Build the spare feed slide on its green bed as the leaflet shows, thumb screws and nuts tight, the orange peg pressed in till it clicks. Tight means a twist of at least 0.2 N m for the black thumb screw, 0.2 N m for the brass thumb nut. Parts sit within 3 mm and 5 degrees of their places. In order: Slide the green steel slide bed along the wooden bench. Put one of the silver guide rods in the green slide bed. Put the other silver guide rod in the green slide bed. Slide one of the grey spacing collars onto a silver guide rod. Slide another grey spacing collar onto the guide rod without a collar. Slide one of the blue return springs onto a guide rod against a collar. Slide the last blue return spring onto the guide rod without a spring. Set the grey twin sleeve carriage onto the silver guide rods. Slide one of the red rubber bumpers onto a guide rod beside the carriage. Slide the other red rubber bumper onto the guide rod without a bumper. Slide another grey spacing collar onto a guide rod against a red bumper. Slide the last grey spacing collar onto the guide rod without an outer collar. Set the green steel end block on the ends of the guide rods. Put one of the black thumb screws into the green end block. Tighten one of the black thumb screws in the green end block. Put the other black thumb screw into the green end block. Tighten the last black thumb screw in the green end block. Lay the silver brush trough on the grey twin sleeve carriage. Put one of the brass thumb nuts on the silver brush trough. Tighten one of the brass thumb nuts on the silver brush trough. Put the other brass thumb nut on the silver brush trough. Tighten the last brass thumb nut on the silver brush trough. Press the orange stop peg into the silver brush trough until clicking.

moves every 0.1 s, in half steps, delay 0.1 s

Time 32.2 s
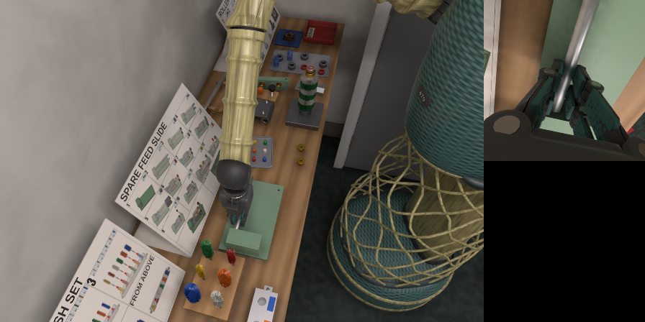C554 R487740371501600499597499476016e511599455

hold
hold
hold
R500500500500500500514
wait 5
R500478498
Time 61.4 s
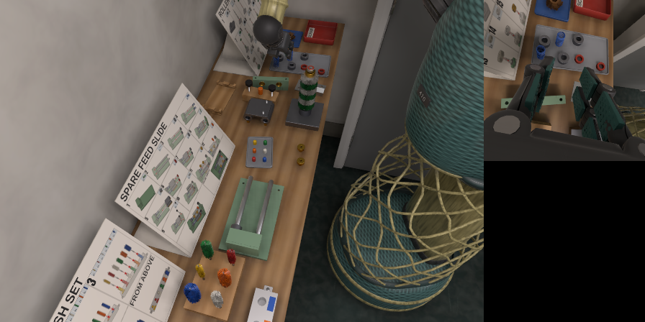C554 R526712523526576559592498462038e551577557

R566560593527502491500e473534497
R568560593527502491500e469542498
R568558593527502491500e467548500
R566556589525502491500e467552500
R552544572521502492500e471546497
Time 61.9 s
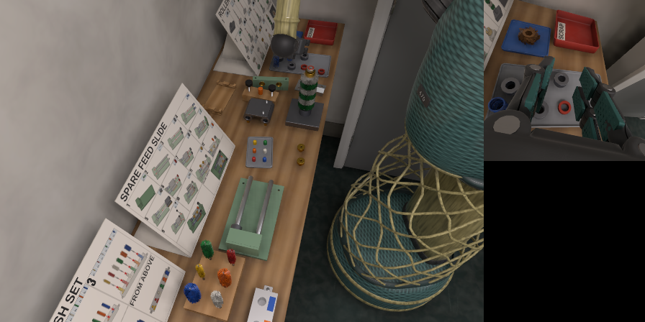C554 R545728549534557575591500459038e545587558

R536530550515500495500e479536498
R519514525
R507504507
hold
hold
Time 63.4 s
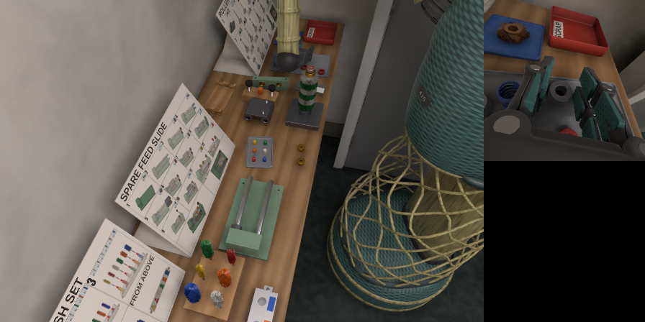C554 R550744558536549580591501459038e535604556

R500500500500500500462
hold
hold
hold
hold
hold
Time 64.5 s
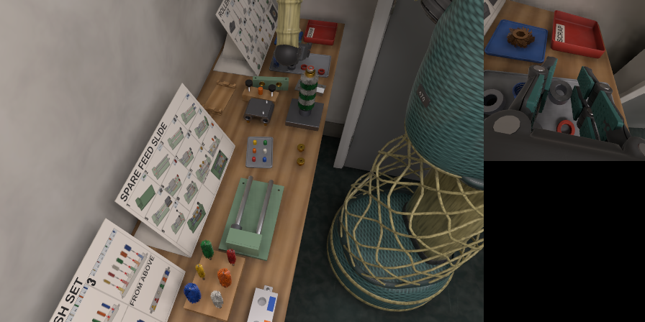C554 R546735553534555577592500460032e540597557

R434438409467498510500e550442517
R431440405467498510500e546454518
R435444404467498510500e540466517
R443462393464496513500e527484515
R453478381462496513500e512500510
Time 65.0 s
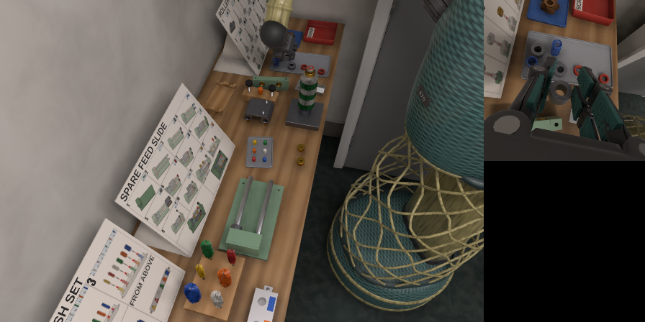C554 R528719527525579557593498463032e552582561

R462492373462496513500e496510503
R467500370461498511500e488516500
R469502369461498511500e484520499
R469502369460496514500e481526495
R469500367460496514500e478524494
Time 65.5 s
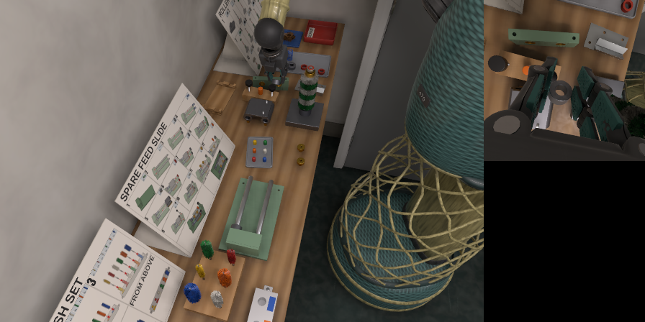C554 R518717492513595527594497467032e550584560

R471500367460498514500e473528489
R471504369460498514500e471528487
R475508368460496514500e466532484
R488522370459496512500e459542477
R502540373459496512500e454548472
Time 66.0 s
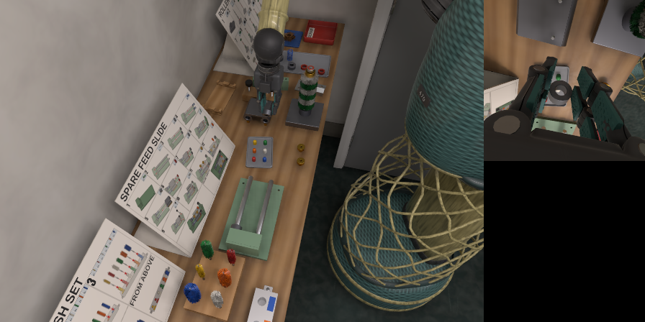C554 R510718456500600493596498471032e541590555

R511550378462496513500e449556467
R518554381462498513500e447570467
R519554384463498511500e450590473
R519554395467496510500e454596474
R512550422477498506500e463582476
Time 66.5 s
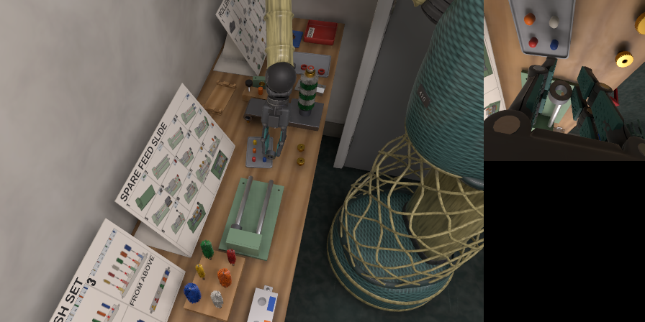C554 R513732424490592461597500475032e526606545

R507544450485500505500e475570486
R503536471e485552495
R501528485e491538496
R501514494e496518499
Re500508498
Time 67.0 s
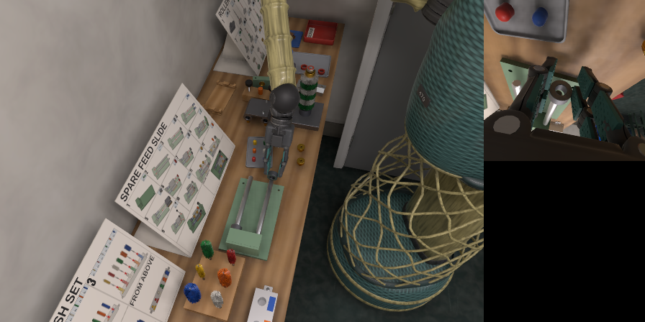C554 R514742414487587453597501475032e519622540

hold
hold
R500500500
R499504496
R499504492500498498500
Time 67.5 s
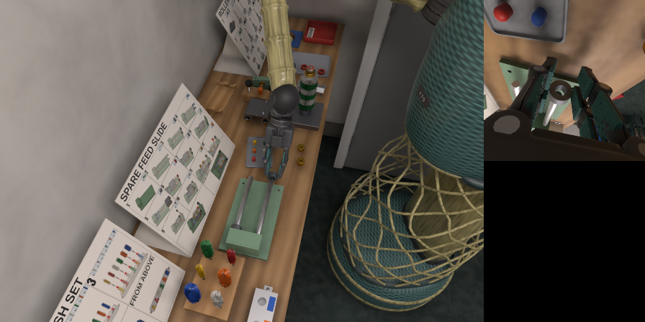C554 R514742413487587453597501475032e519623540

R498502490
R498502490500500500500
R498500488
R498498488
R498500490
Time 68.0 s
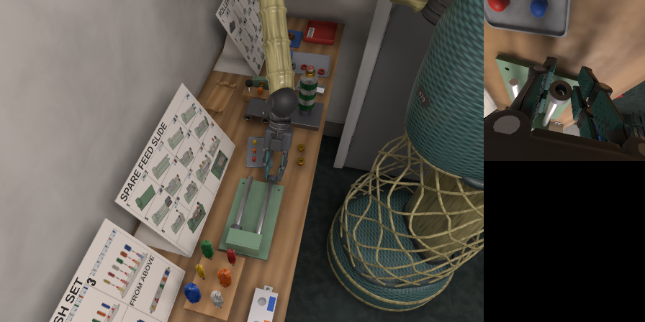C554 R513742411488587453597500476032e518623537

R498500490
hold
hold
hold
R498498488
R495500474
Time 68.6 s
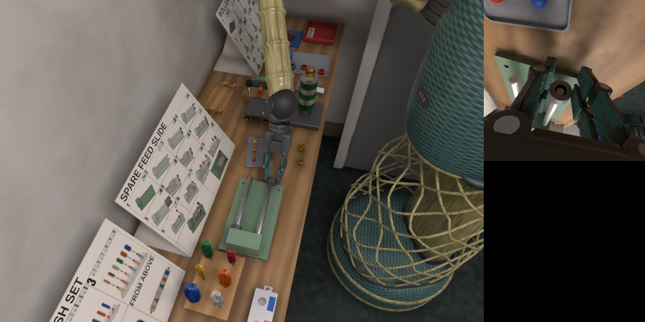C554 R513742409488587453597500476032e517623535

R492500457
R487498443
R483500430
R481500420
R480498414
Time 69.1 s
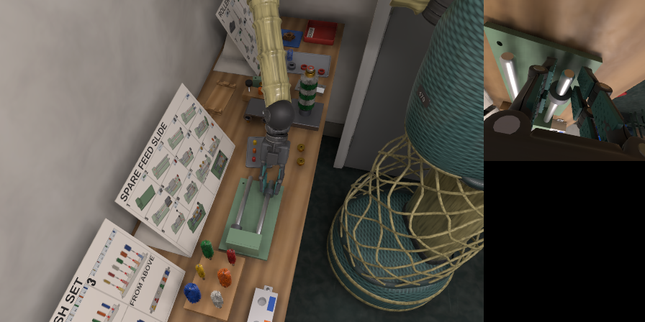C554 R510742396488587453597500476032e511624523

R480498414
R481498420e480506428
R483500430e486510436
R485500442e490508445
R487498452e492504459
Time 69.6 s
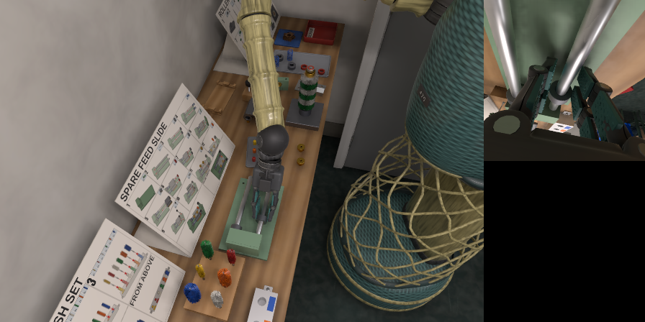C554 R504742374488587453597500476032e505624501

R491500465
R494500479
R498500488
R499500492
hold
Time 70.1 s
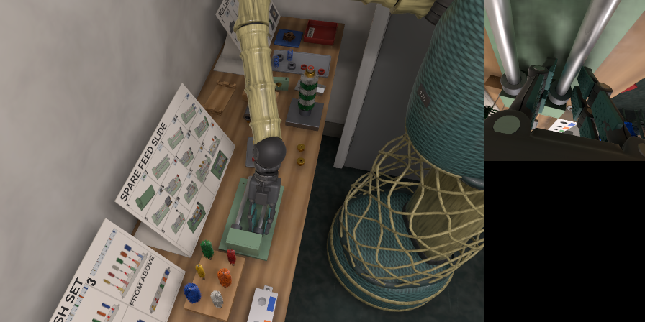C554 R502742366488587452597500476032e504625493

hold
hold
R500500500500500500510
hold
hold
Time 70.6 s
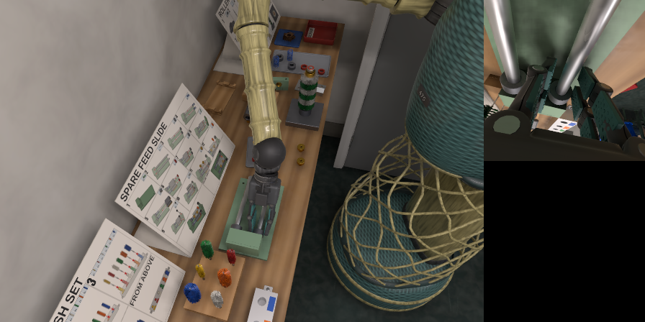C554 R502742365488587452597500476040e504625493

hold
hold
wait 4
R500484500
R501466504502500500500
R503450526508500499500
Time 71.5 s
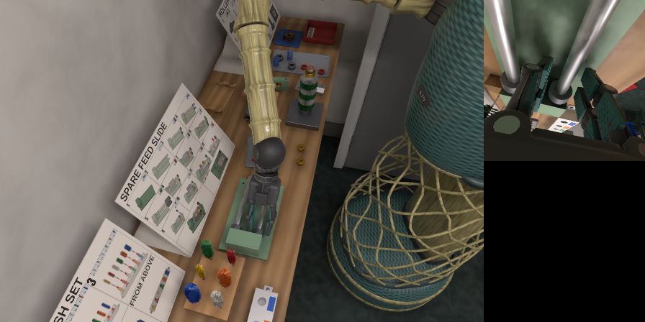C554 R502740365488587452597500476042e504624493

R506444554514500497500e517428527
R508446586522500496500e524422542
R511454612527500493500e530420551
R513458622529500492500e534428559
R513460624531500492500e534438561
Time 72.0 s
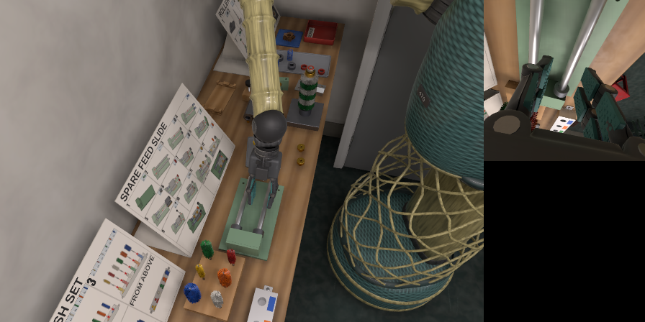C554 R504727383491593466597501476042e510605502

R513462624533500490500e535446556
R514468626533500490500e535454554
R514480628533500492500e534460549
R514492630535500491500e528468541
R514500630535500491500e525476538
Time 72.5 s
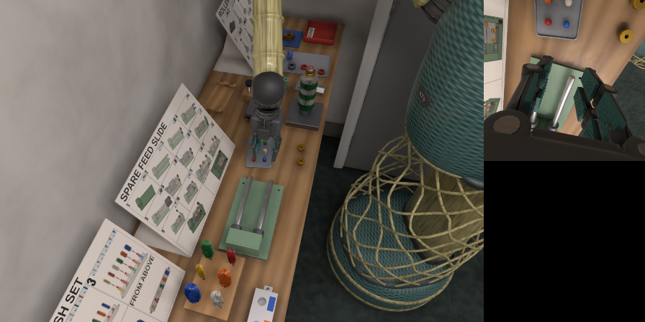C554 R508718418498600493597501476042e520591519

R512500630535500491500e525478536
R512500630535500491500e526476532
R514500630535500491500e524480528
R514500630535500491500e523482526
R514500630533500492500e523482524
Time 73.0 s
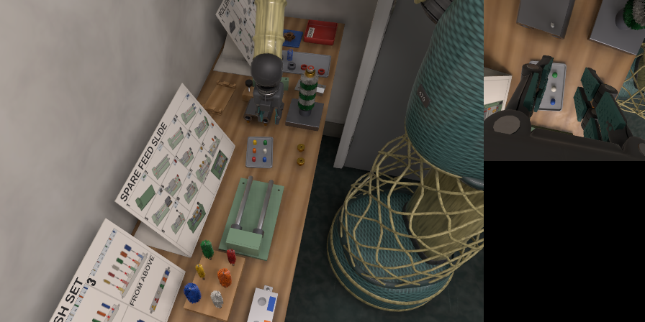C554 R512718453505597523597500476042e527585531

R514500630533500492500e521484523
R514498630535500491500e517484517
R514498630535500491500e517486513
R512500630535500493500e512492512
R512510628535500493500e503500507
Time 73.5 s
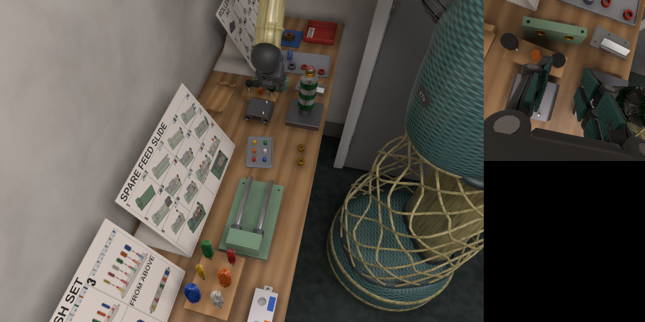C554 R516718489513586550597500476042e534581538

R512518628533500492500e498506502
R512524626533500492500e492514500
R513526624533500494500e485522497
R516528625533500494500e480526494
R512528620533498492500e478530492
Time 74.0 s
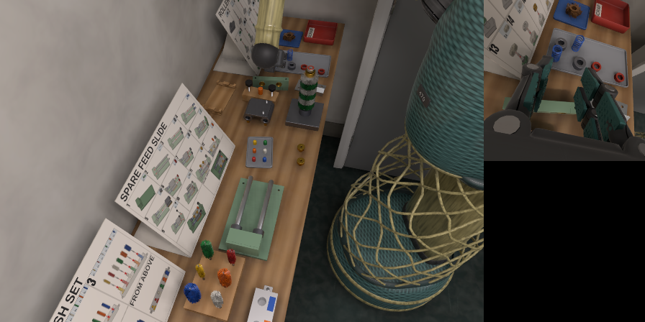C554 R519723524519566573597500475042e534583541

R510522594525498493500e480528494
R506514564518500497500e487518496
R504506532510500500500e491512496
hold
R500498500502498500500
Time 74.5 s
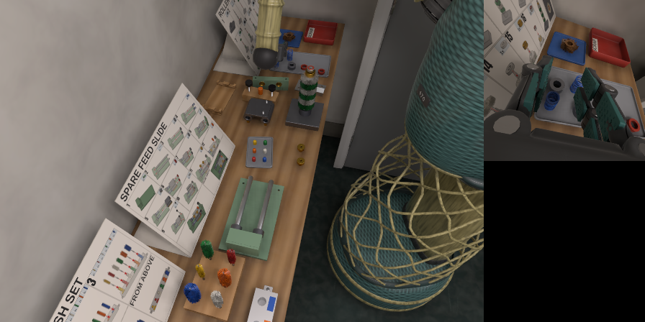C554 R522729546522550584597500475042e531589541

hold
R498502500
R494516503
R491530504
R494536501e483534495
